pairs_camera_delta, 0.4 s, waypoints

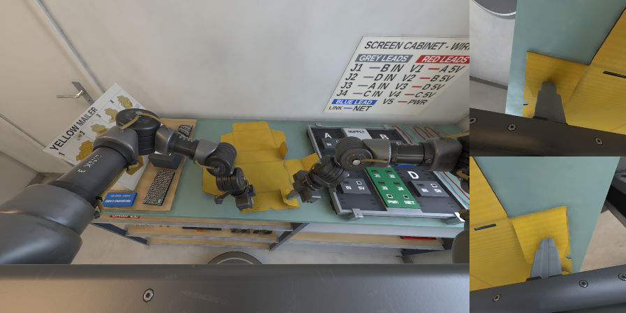R 227 167 646, -37 60 71, 10 79 -61, 0. L 65 186 645, 38 55 75, -9 -78 62, 0. Base. Head 0 52. Camera 645, 0 -62 -79

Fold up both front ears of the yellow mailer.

R: position x=-5 y=+10 z=+14 rotation rx=+0.0 ry=-0.1 rz=+0.1 | L: position x=+1 y=+3 z=+7 rotation rx=+0.1 ry=-0.1 rz=+0.0 | base forward=+0 left=+0 turn_left=+0.0
